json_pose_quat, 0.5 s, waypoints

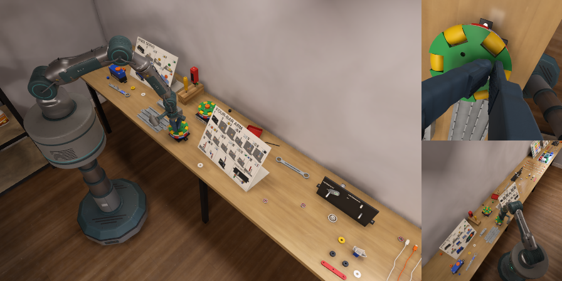R 47 -583 906, 3 -3 -100, -61 79 -4, 3. Base. Camera -1184 -636 2235, 64 -8 -77, -15 -99 -1
{"arm": {"position": [0.047, -0.583, 0.906], "rotation": [0.009, -0.321, 0.947, -0.017], "gripper": 0.003}, "base": [0.000, 0.000, 0.000]}

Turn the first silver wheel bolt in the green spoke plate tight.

{"arm": {"position": [0.066, -0.566, 0.905], "rotation": [0.009, -0.321, 0.947, -0.025], "gripper": 0.007}}
